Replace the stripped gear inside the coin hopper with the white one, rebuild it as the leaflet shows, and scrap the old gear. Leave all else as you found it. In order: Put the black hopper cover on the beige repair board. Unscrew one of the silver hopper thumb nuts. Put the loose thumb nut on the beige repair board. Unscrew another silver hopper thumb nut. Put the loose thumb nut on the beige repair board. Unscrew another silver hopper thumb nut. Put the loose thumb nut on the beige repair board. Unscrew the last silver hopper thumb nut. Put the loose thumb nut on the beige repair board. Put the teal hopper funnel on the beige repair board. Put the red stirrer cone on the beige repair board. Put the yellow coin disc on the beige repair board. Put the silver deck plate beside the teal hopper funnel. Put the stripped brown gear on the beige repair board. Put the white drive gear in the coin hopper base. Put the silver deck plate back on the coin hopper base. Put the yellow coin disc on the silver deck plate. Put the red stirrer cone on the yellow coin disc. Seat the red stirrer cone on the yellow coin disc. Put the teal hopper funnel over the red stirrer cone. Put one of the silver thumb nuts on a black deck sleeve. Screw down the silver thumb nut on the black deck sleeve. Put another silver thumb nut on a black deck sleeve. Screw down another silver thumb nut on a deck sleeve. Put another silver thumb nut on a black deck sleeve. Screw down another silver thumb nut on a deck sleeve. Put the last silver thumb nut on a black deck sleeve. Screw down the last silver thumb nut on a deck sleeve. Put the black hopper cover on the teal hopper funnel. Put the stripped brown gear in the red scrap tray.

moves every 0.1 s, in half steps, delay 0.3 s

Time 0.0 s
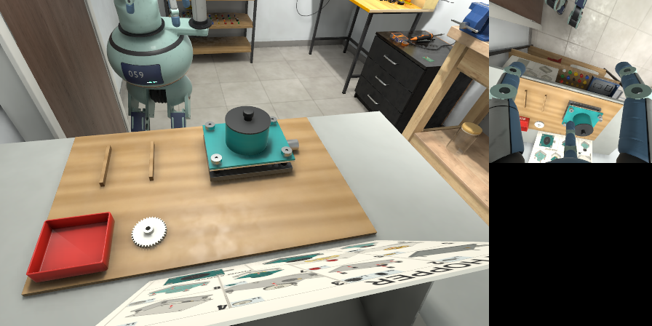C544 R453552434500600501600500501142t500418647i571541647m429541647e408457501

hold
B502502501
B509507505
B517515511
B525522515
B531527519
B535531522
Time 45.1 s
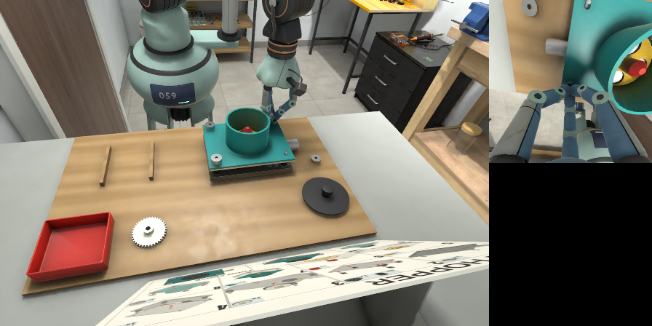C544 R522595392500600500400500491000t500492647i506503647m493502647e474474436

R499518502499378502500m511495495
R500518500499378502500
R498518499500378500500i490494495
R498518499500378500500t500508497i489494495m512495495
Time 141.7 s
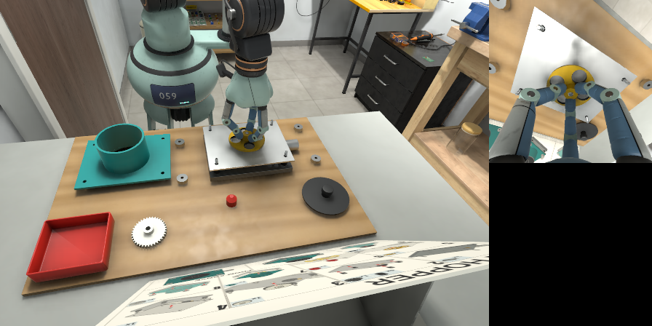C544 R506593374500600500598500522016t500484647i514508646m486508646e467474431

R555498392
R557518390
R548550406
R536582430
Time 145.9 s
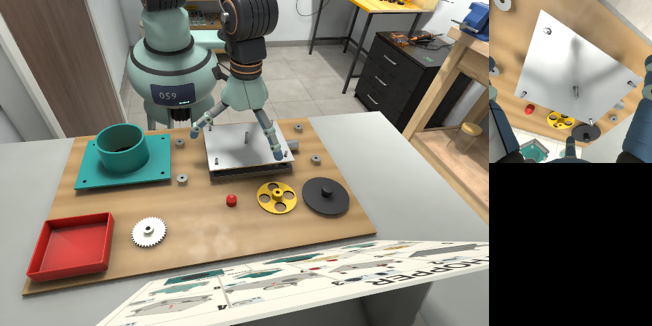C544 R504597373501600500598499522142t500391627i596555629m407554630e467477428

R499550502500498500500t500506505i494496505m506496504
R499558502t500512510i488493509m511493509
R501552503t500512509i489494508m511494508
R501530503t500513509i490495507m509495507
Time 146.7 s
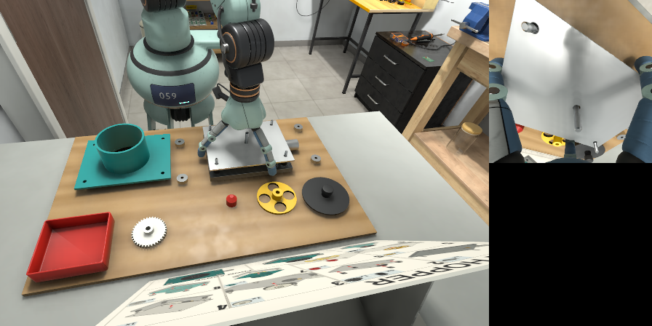C544 R504609374501600500597499523142t500405638i587550635m414549636e470482423

Rm509497505
R499500502
Rt500502501i496499503m508497505
R499500502
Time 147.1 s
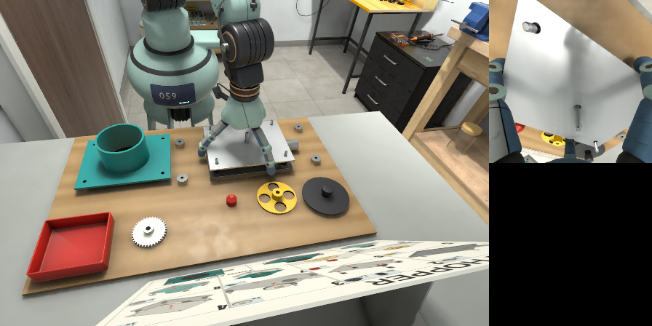C544 R504609373501600500597499523142t500404637i586548635m416547637e470482423

R499498502
Rm509497505
R499498502
Rt500502501i494498503m510496505
Ri493497504m511495506
R497498501t500503501i493497504m512495506
Rt500504502i492497505m513495507
Ri491497505m515495507
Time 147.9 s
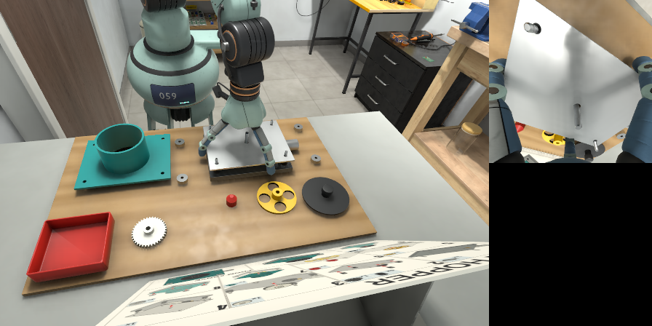C544 R504608373501600500597499523142t500406638i585548636m417546638e470482423

R497500501t500504503i489496506m516494508
Rt500505503i488496507m517494508
R497500501i487495507m518493508
R497500501t500506502i486494507m519493508
Rt500506503i484494508m520492509
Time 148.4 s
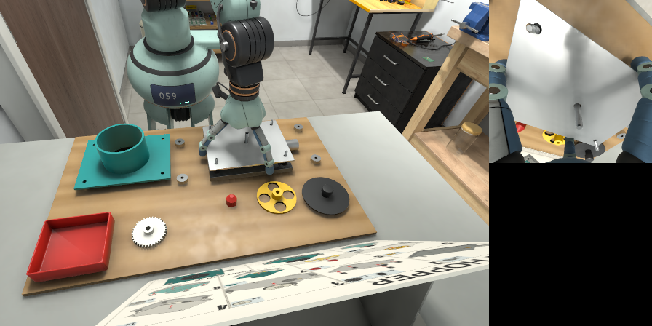C544 R504608373501600500597499523142t500409640i585547637m418545639e470481423

R497500501t500507503i483493508m522492509
Rt500507503i482493508m523491509
Rt500507503i481492509m525491510
R497502501t500507503i480492509m526490510
Rt500508503i478492509m528490510
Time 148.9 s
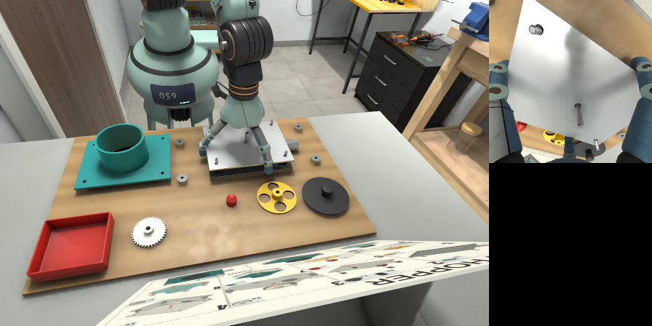C544 R503608373501600500597499523142t500411640i584546637m418544639e470481423

R497502501t500509504i476492510m529490510
R497502501i475491510m531489510
R497502501t500509503i474491510m532489510
R497502501t500510503i472490510m534488510
R497502501t500510504i470490511m535488511
R497502501t500510504i469489511m536488511
R497502501t500511504i467489511m538487510
Rt500512504i466489511m540487510
R497502501t500512504i464488511m541486510
Rt500512504i462487511m543486510
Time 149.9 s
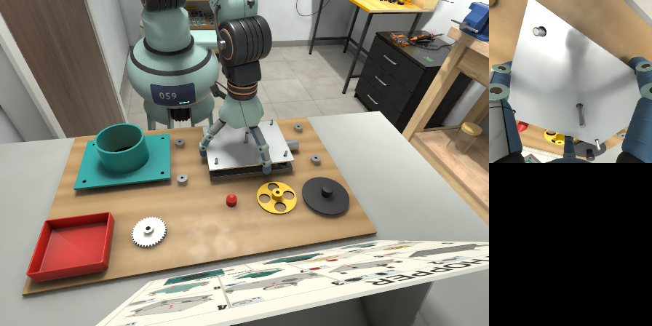C544 R503608373501600500597499523142t500416642i583545638m420543639e470481423

R497502501t500513504i460486512m545485510
Rt500513504i459486512m546484510
R497502501t500513504i457485512m548484510
R497502501t500514504i455484511m550483509
Rt500514504i454484511m552482509
R497502501t500515504i452483511m554482509
Ri450482511m555481508
R497502501t500515504i448482511m557480508
Rt500516504i446481510m558480507
R496502501i445480510m559480507
R496502501500500500500t500516504i443479509m559481507
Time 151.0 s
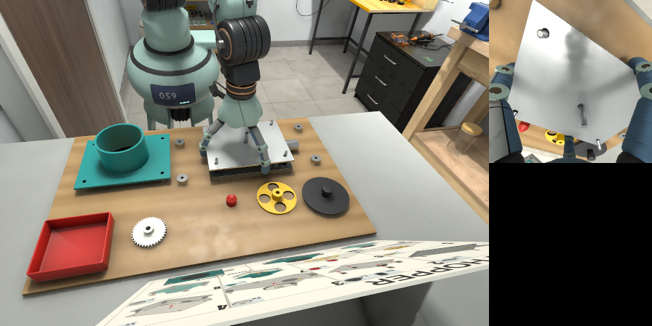C544 R502607373500600500597500523142t500419643i582544638m421542640e469481423

Rt500516504i442479509
Rt500517503i443480509m561480506
Rt500517504i443481509m563479506
Rt500517504i441481509m564479506
R497502501t500518504i440480508m565478505
Ri438479508m567478504
hold
Rt500517504i437480508m568478504
hold
R500500500500500500500t500516504
Ri436480507
Rt500515503m569479503
hold
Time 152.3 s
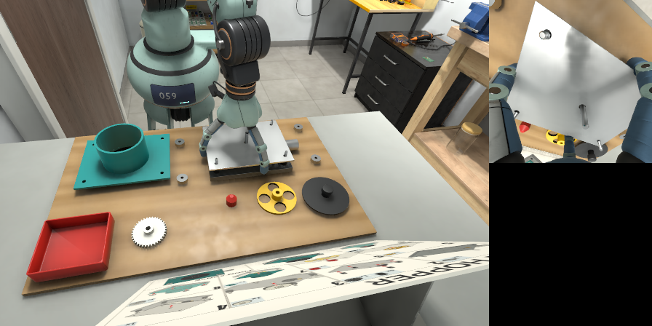C544 R502607373500600500597500522142t500420644i581544638m421542640e469481423

Rt500514503i435481507
R497500501
R497502501t500513503m570480503
Ri434481507
R497500501t500512503
hold
Rt500511503m571480503
Ri433482507
Rt500510503
hold
hold
R500500500
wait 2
Ri432482506
R500500500
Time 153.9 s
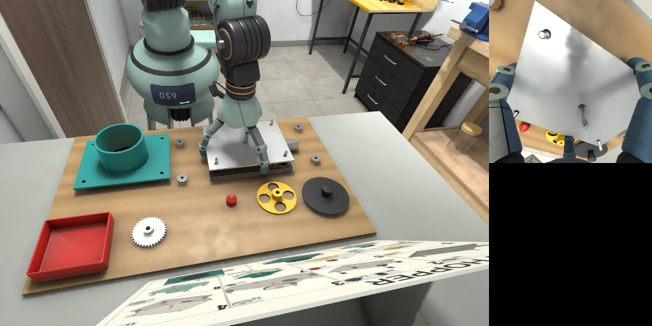C544 R502607373500600500597500523142t500419643i581543638m421541640e469481423

hold
hold
hold
Ri432481506
hold
Rm572480502
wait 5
R497500501
R496498501
R496494501
R497492501
R497492501
hold
hold
